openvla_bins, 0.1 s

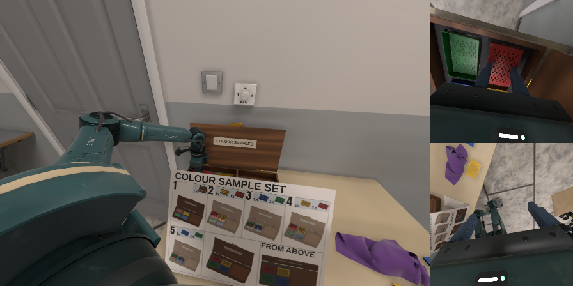R 502 173 -24, -1 84 54, 50 47 -72, 110. L -72 147 691, 1 84 55, 16 -54 82, 40. Base. Head 40 33. Camera 547, 0 -84 -55

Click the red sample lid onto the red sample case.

128 128 128 128 128 128 255 128 130 129 128 128 128 93 128 128 128 128 128
